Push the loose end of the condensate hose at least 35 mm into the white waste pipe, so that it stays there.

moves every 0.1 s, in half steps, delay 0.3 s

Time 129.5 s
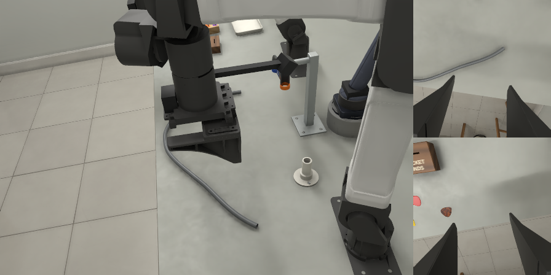C542 R459615483502600500500500400075 L494602358501600500500500400075

hold
L500510500498508496500
L500528498497518492493
L497552494493534485500
L497574492490548479490
L497584490488558475500
L497586490488562475489
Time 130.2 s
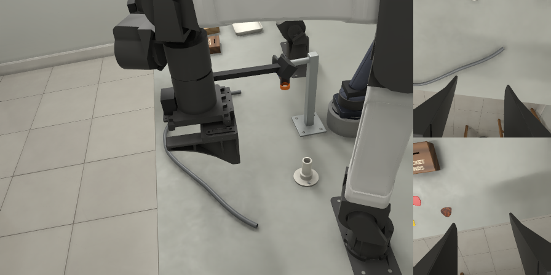C542 R459615483502600500500500400075 L494604358503600499494499400068

L497580490488562475500
L497574492488564473493
L499566492488560473500
L499558492488556475500
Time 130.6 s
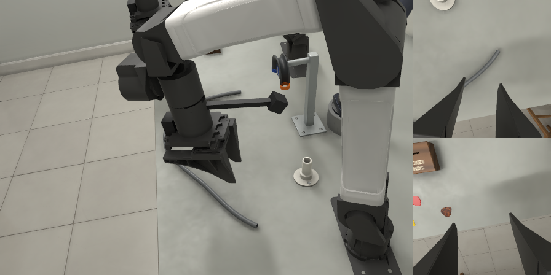C542 R459615483502600500500500400075 L493617357515598489462496408047

L499546494490546481500
L500534496493536485500
L500522498495524490500
hold
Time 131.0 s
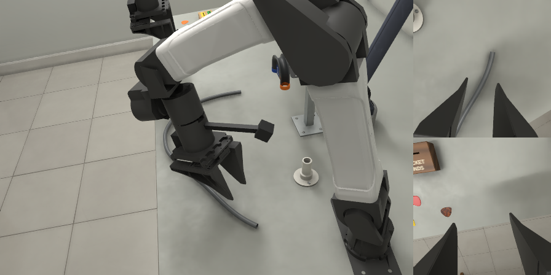C542 R459615483502600500500500400075 L493628355524594476433498426040

hold
hold
L498516496498504496500
L493528495493506495497
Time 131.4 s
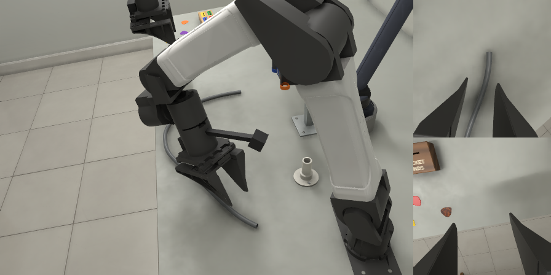C542 R459615483502600500500500400075 L493631355525592471424500435040

L490540495491506493500
L487544493489506493500
L490544497489508493495
L490538497489506493493
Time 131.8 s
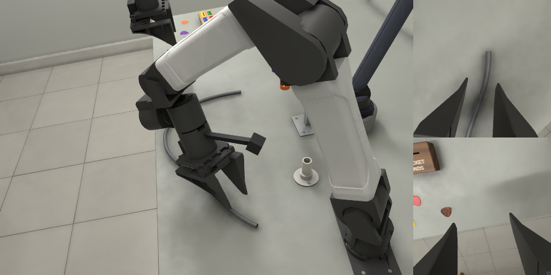C542 R459615483502600500500500400075 L492634355526591468423500437037

L494530499491506495500
L494524501493504495500
hold
L496524500
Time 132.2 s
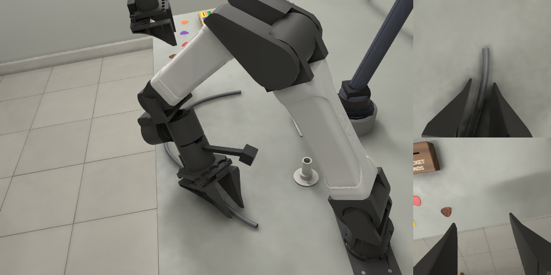C542 R459615483502600500500500400075 L491640354529588462421500439030

L496524500500502502500
L496524500500502502470
L496524500
hold
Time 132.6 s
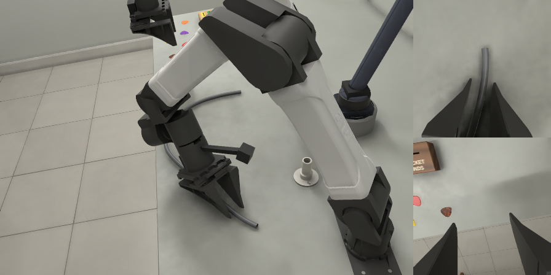C542 R459615483502600500500500400075 L491640354531586460420501440030

hold
L492520499
L496500502501502512500
L505476508504500520500
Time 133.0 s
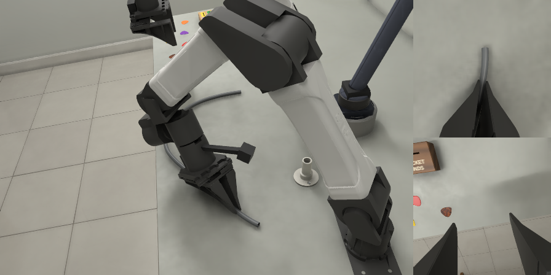C542 R459615483502600500500500400075 L491640354532586461420502440008

L517452515507498534500
L522436524512496543500
L531436531516494547500
L539444533516494545500
L543452534516496543500
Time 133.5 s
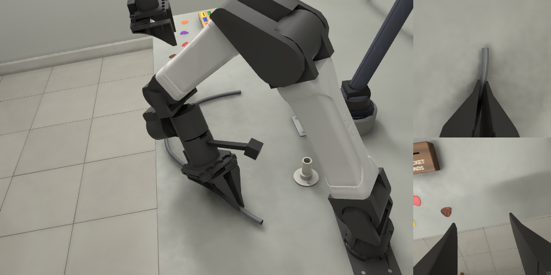C542 R459615483502600500500500400075 L493637355526589462421497439008

L545456536518496543500
L546458538520496542500
L546460538522494540500
L547464534524494540500
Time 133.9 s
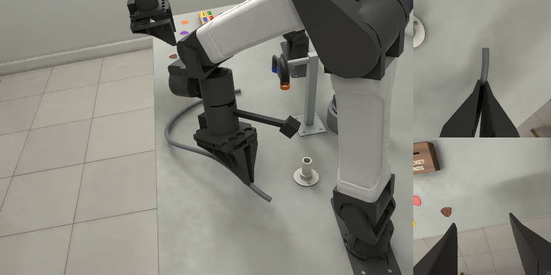C542 R459615483502600500500500400075 L499627361502596471425482436008

L549468532523496538500
L551468528525496538500
L551468528527496536500
L550468522531494533500
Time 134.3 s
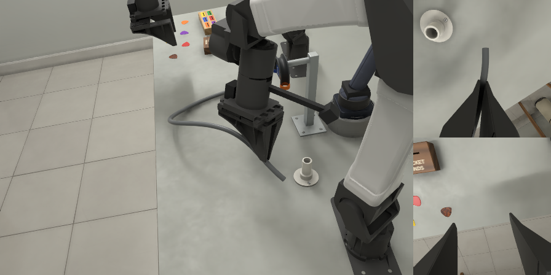C542 R459615483502600500500500400075 L507620368479596483432474431008

L550470518533494533500
L547474510535494531500
L545478506537496529500
L540484500537496527500
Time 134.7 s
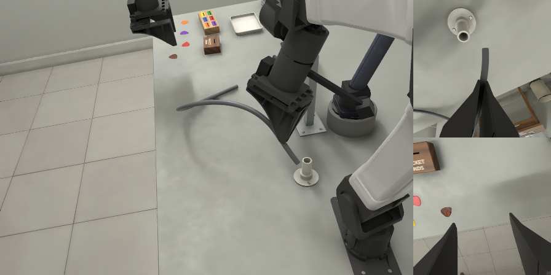C542 R459615483502600500500500400075 L515615373460592498440472425008

L538488497538496525500
L534492495540498523500
L528496496542500520500
L524502496540502517500
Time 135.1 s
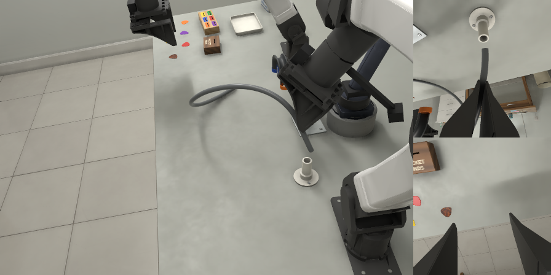C542 R459615483502600500500500400075 L523611375445582516445479419008

L520506494537502515500
L514508495531504511500
L510508497523504508500
L504506498514502505500
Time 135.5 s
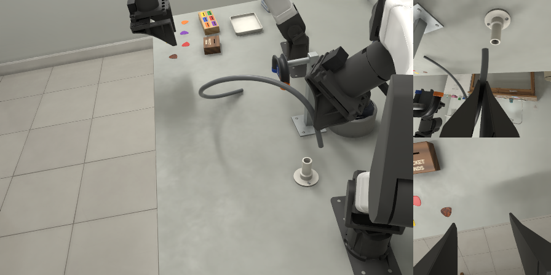C542 R459615483502600500500500400075 L529610374437569534447493416008

hold
hold
hold
hold
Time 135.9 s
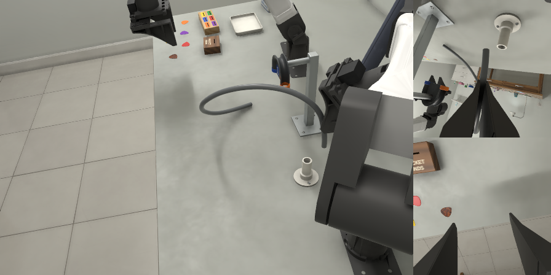C542 R459615483502600500500500400075 L531612374435561546444503417008

hold
hold
hold
hold
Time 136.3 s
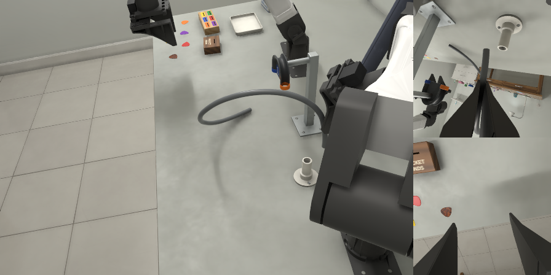C542 R459615483502600500500500400075 L531612374435560546445504417008

L481502492500496504500
L467506487500494504500
L454508484500492504500
L455510486500490502500
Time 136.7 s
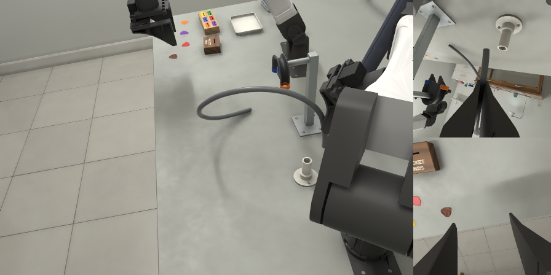C542 R459615483502600500500500400075 L531612374435560546445504417008

L463510489500492502500
L473510492502492504500
L484506495
hold
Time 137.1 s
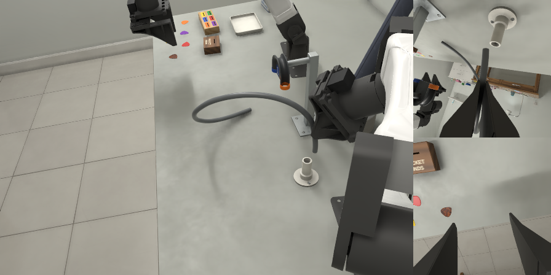C542 R459615483502600500500500400075 L526614372433561543448504415008

hold
hold
hold
L496500498
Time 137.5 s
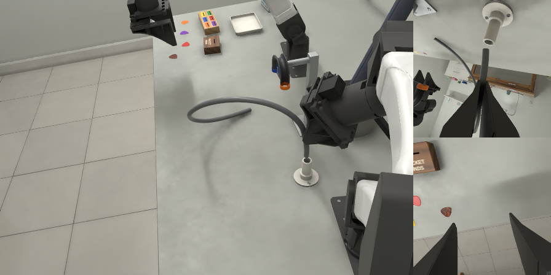C542 R459615483502600500500500400075 L523615371432560542451504413008

L498502496
L498506498
L498510498
L498514500
L500516502
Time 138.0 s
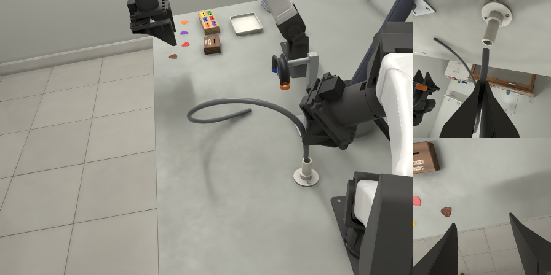C542 R459615483502600500500500400075 L523616370431560542451504413008

L500520502
L500526504
L500534504
L502536504
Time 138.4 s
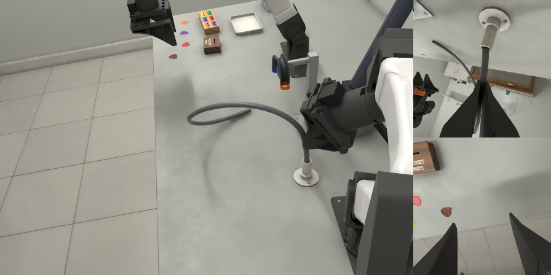C542 R459615483502600500500500400075 L523618370431560542451504413008

L504538502
L504540500
L502536498
L500530498
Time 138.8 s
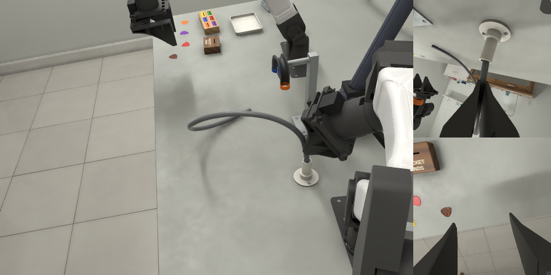C542 R459615483502600500500500400075 L524623371431559542451505413008

hold
hold
hold
L500508496496502500528
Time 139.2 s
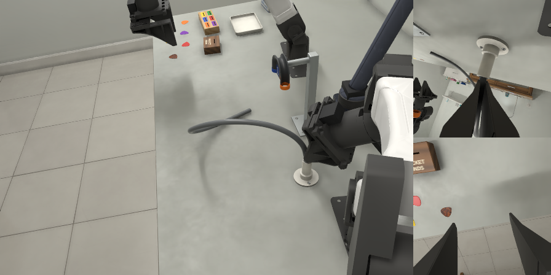C542 R459615483502600500500500400075 L524628372431559542451505413008

L502504498494502499539
L508498495494502497500
L515486491493500493534
L525466484493500489500
L534448479493500485507
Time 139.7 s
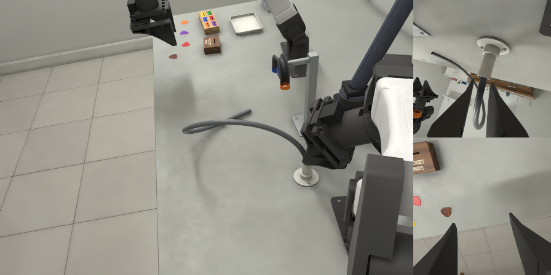C542 R459615483502600500500500400075 L524628372431559542451504413034

L536438477490500483500
L534436479490500483500
L529446483493500485500
L521458488495500488500
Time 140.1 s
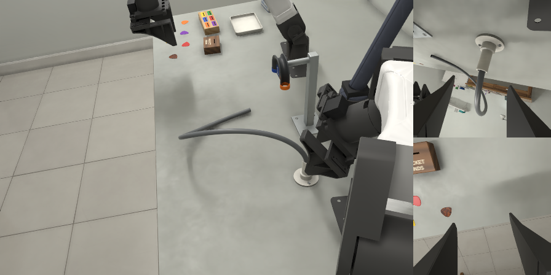C542 R459615483502600500500500400075 L527624369434564539451503413075

L513474493
hold
hold
hold
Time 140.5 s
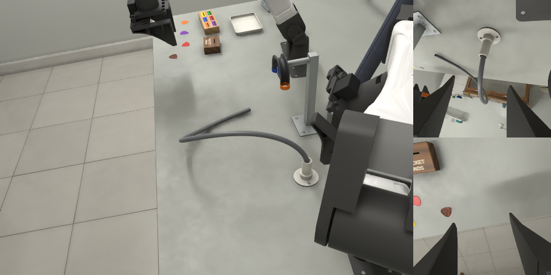C542 R459615483502600500500500400075 L532614366440571536451503413075

L504498500
hold
hold
hold
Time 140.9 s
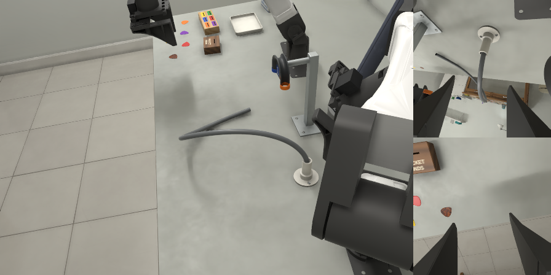C542 R459615483502600500500500400075 L533613366440572536451503413075

hold
hold
hold
hold
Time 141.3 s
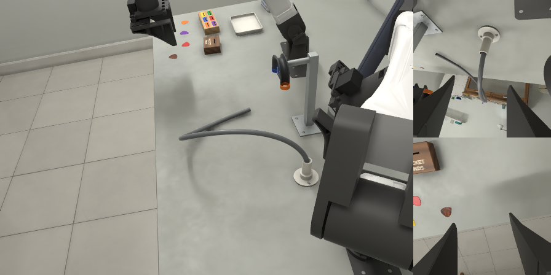C542 R459615483502600500500500400075 L533613366440572536451503413075

hold
hold
hold
hold
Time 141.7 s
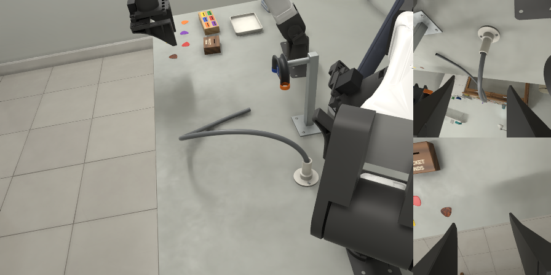C542 R459615483502600500500500400075 L533613366440572536451503413075

hold
hold
hold
hold
hold
hold
hold
hold
hold
L502500500498500498500
done
